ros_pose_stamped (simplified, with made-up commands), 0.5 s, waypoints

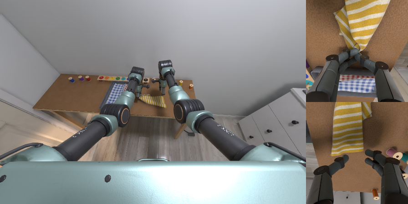R 638 -73 88, 0 0 -100, 100 7 0, 39, tips 0 -29 145, 12 27 146, -12 27 146. L 631 117 49, 1 10 -99, -100 7 0, 0, tips 0 3 142, 12 -5 145, -12 -5 145. Base. Head 0 56. Camera 126 0 710, 56 0 -83, 0 -100 0
right_pose: {position: {x: 0.6383, y: -0.0728, z: 0.0885}, orientation: {x: 0.682, y: 0.732, z: -0.001, w: 0.001}}
right_gripper: {position: 0.0386}
right_thumb: {thumb_x: 0.0000, thumb_y: -0.0286, thumb_z: 0.1453}
right_index: {index_x: 0.0115, index_y: 0.0270, index_z: 0.1464}
right_middle: {middle_x: -0.0115, middle_y: 0.0271, middle_z: 0.1463}
left_pose: {position: {x: 0.6310, y: 0.1171, z: 0.0490}, orientation: {x: -0.680, y: 0.732, z: 0.035, w: 0.038}}
left_gripper: {position: 0.0000}
left_thumb: {thumb_x: 0.0000, thumb_y: 0.0028, thumb_z: 0.1422}
left_index: {index_x: 0.0115, index_y: -0.0047, index_z: 0.1450}
left_middle: {middle_x: -0.0115, middle_y: -0.0055, middle_z: 0.1450}
base: {forward: 0.0000, left: 0.0000, turn_left: 0.000}
head: {pan: -0.001, tilt: 0.979}

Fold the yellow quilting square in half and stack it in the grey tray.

right_pose: {position: {x: 0.6379, y: -0.0725, z: 0.0544}, orientation: {x: 0.682, y: 0.732, z: -0.001, w: 0.001}}
right_gripper: {position: 0.0392}
right_thumb: {thumb_x: 0.0000, thumb_y: -0.0289, thumb_z: 0.1452}
right_index: {index_x: 0.0115, index_y: 0.0274, index_z: 0.1462}
right_middle: {middle_x: -0.0115, middle_y: 0.0275, middle_z: 0.1462}
left_pose: {position: {x: 0.6309, y: 0.1169, z: 0.0496}, orientation: {x: -0.679, y: 0.732, z: 0.035, w: 0.038}}
left_thumb: {thumb_x: 0.0000, thumb_y: -0.0127, thumb_z: 0.1325}
left_index: {index_x: 0.0115, index_y: 0.0093, index_z: 0.1378}
left_middle: {middle_x: -0.0115, middle_y: 0.0089, middle_z: 0.1377}
base: {forward: 0.0000, left: 0.0001, turn_left: 0.000}
